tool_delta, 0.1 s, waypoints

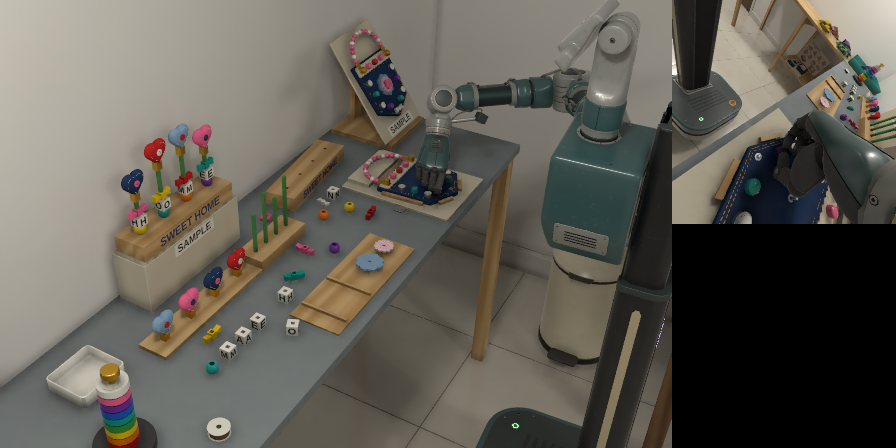R 253 1128 1766, -1 100 0, -19 0 -98, 0, tips 18 35 104, 19 57 105, 7 44 73, -10 40 65, -21 39 58. Base. Camera 1155, 0 57 82, 100 0 0

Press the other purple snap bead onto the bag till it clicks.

R502499518499501501500t500502500i500496501m500500497r500500498l500501498 B500500500
